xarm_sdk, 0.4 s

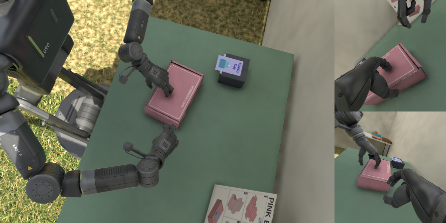R 480 -129 132, -18 38 -91, 41 87 29, 34, tips 15 22 124, 24 71 126, 7 71 125, -10 41 66, -22 39 59. L 408 61 88, 11 -1 -99, -98 17 -11, 63, tips 15 -7 125, 23 -87 125, 5 -84 125, -10 -40 67, -22 -39 59. Base. Camera 544 -384 1153, -7 32 -94, 96 29 3
right.set_servo_cartesian([480.0, -128.8, 132.3, 162.5, -18.1, 160.2])
right.set_gripper_position(299)
right.move_thumb(14.9, 22.3, 124.2)
right.move_index(23.6, 71.2, 125.5)
right.move_middle(6.6, 70.9, 125.3)
right.move_ring(-9.6, 40.5, 65.8)
right.move_little(-21.6, 39.1, 59.2)
left.set_servo_cartesian([407.7, 61.0, 87.8, -173.9, 0.3, -99.7])
left.set_gripper_position(561)
left.move_thumb(14.9, -7.1, 124.6)
left.move_index(23.4, -86.6, 125.4)
left.move_middle(5.5, -84.2, 124.6)
left.move_ring(-9.5, -40.2, 66.8)
left.move_little(-21.6, -39.2, 59.2)
base.move(0.0, 0.0, 0.0)

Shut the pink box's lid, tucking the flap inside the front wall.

right.set_servo_cartesian([481.0, -129.0, 131.7, 162.8, -18.5, 160.0])
right.set_gripper_position(298)
right.move_thumb(15.2, 22.0, 123.8)
right.move_middle(6.7, 71.0, 125.3)
right.move_ring(-9.6, 40.4, 65.3)
right.move_little(-21.2, 39.0, 58.7)
left.set_servo_cartesian([397.3, 12.7, 82.8, -174.9, 0.1, -100.0])
left.set_gripper_position(563)
left.move_thumb(14.8, -7.2, 124.6)
left.move_index(23.9, -86.0, 125.6)
left.move_middle(7.4, -86.2, 126.5)
left.move_ring(-9.5, -40.2, 66.7)
left.move_little(-21.5, -39.2, 59.1)
base.move(0.1, -0.2, 0.0)
